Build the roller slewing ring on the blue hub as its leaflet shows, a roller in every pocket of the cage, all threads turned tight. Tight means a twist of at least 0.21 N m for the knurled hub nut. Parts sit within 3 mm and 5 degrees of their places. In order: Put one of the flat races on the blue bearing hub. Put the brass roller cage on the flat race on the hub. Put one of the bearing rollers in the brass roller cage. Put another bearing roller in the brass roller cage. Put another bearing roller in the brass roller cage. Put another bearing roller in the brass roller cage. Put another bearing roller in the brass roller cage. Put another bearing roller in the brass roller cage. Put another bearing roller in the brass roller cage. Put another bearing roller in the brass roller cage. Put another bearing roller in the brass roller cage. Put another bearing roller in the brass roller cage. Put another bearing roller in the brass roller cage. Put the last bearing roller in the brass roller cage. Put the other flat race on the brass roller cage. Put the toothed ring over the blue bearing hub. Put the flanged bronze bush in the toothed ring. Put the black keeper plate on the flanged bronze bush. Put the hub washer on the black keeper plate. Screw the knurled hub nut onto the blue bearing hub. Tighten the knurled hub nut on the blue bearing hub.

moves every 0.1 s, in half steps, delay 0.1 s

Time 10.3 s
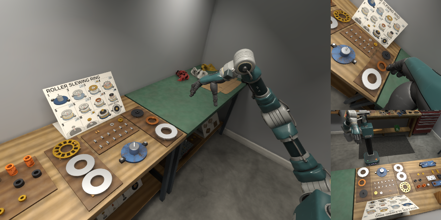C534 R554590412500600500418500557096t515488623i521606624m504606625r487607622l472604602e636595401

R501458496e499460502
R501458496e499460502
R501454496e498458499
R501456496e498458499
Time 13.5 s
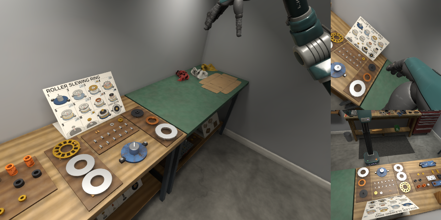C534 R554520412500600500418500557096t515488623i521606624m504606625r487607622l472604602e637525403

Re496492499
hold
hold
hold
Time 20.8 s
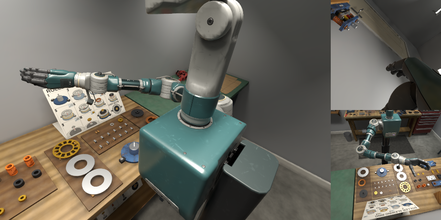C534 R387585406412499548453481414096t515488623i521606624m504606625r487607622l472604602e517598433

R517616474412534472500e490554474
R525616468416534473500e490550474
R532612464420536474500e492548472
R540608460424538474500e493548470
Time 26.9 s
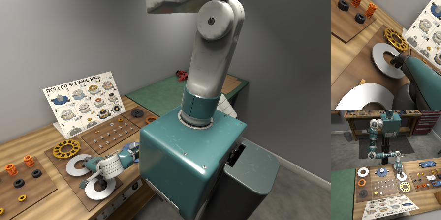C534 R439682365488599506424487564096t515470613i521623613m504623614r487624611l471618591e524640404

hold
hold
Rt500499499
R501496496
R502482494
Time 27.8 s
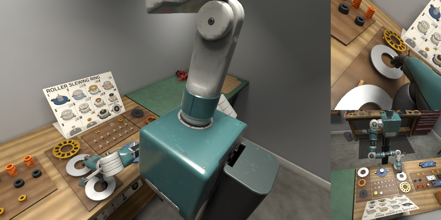C534 R442677361490599505424490564096t515469611i521623613m504623614r487624611l471619591e525642402

R536506461
R517506478499500497500
hold
hold
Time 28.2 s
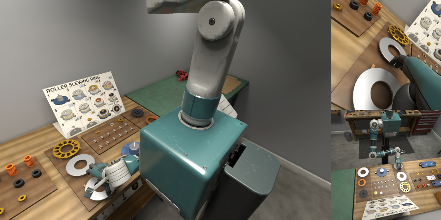C534 R449679354492600503424492564096t515470613i521623613m504623614r487624611l471619591e526644400

hold
R502510492t500497497i500503497m500504497r500503497l499504496
R504522489499500502500t500495496i500505496m500506496r500505495
R503530490i500505496m500505496l499504495
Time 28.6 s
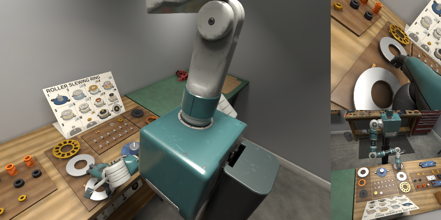C534 R449680354492600503424492564096t515468611i521624611m504625613r487626609l471620589e526644399

R501528496t500498498l499503497
R501516498t500499498
R501506498
hold
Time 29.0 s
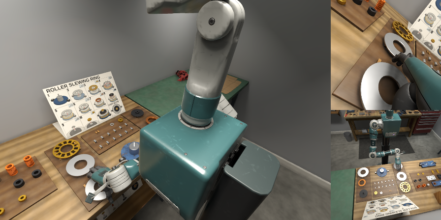C534 R449685353492600503424492564096t515465608i521628608m504629610r487629606l470623585e528645399

hold
Rt500502502i500497502m500497502r500497502l501498502
Rt500508507i500492507m500492507r500492507l502494507
Rt500511509i500488509m500488509r500488509l502491509
Rt500506506i500489509m500488509r500489509l501491509
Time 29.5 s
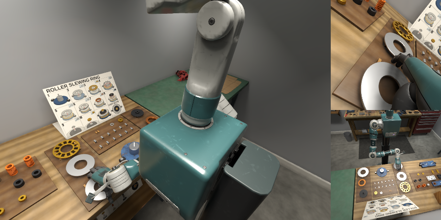C534 R449685353491600503424492564096t515470612i521622614m504622615r487622612l471619591e528645399

Rt500501500i500497501m500499499r500496503l501496504
Rt500502500m500501498
Rt500506503i500496501m500498500r500498501l500499501
Rt500509505i500495503m500496502r500496502l500497503
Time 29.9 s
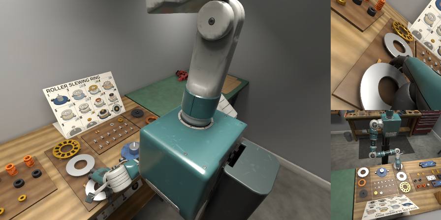C534 R449685353491600503424492564096t516471613i521619615m504621616r487618615l472614595e528645399

Rt499508504i500494503
Rt499507503i499493503m500495502r500498501l500497502
Rt499507503i499492503m500495502r500498501
Rt500508504i499492504m500495503r500497501l500499501
Rt500509504i500491505m500494503l500499501
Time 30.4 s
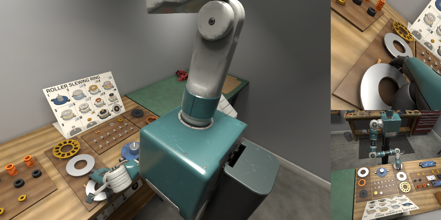C534 R449685353491600503424491564096t515477616i521617617m504618618r487616616l472610598e528645399

Rt500509504i500490505m500493503r501497501l500498501
Rt499512504i500488505m500492503l500497502
Rt499513504i499487505m500492503
hold
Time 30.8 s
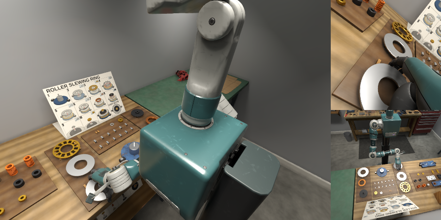C534 R449684353490599504424490564096t516480618i521616618m504617620r487615617l472607600e528645399

Rt499514505i499485506m500491503r500496501l500499501
hold
Rt499516505i499484506m501490502r500496502
R501498496
R501494496t500518505i499483505
R501488496t499519505r501494502
R501484498t499520505i499482505m500490502
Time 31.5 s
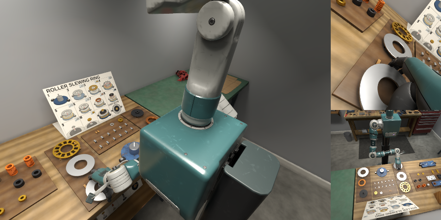C534 R449684353491600503424491564096t516479618i521616619m504616620r487614618l472607601e528645399

R499484497t498521506i499482506m500489502r501494502
hold
R499494497t497523506i499481506m501489502r501493502
hold
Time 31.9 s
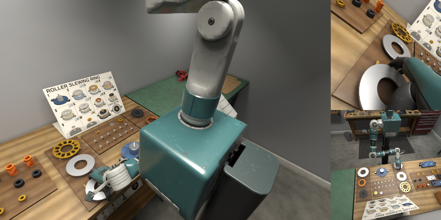C534 R449682353491600503424492564096t516479618i521615619m503616620r487613618l472607601e527645399

R501494498t497526506i499480506m501488502
R501482498e490494505
R501466498t497527506i499479506e487490508
R504446508e489488515
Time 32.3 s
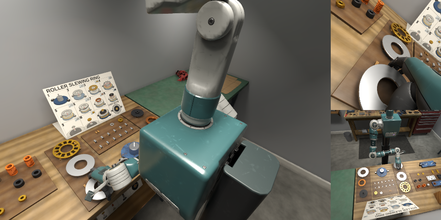C534 R449680353491600503424491564096t516480618i521615619m503616620r487613618l472607601e526644400

R512432523e498484525
R527438553499500502500e526476550
R541452580t497525506r501492503e557468571
R551466596499500502500e579462580
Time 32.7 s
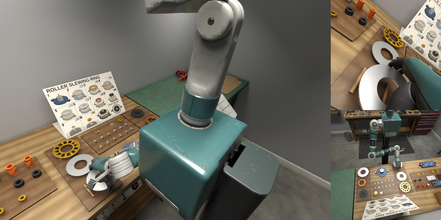C534 R453668361491600502424491564096t516480618i521615619m503616620r487614618l472607601e531639409

R550466598501500504500e587454576
R549472597501500504500r501491503e596444573
R549476597e603436567
R548484599t496523506e605430559
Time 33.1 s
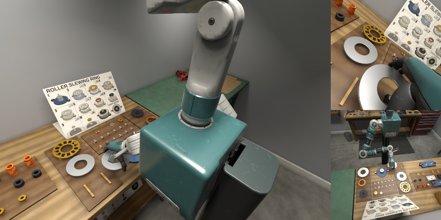C534 R464662382488599502424490564096t516479618i521615619m503616620r487613618l472607601e551628424

R548490599500500500500e609424547
R549498597t496522506i499480506m501489502r502491503e606420536
R545504590e595424524
R531522560t497521506i499481506e564452510
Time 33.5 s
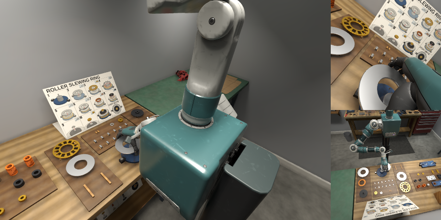C534 R474661403488599502424490564096t515479618i521615619m504616620r487613618l472607601e572613431

R516540530t497521505r501490503
R504552506
R503550499t497519505i499482505m501490502
R501530496
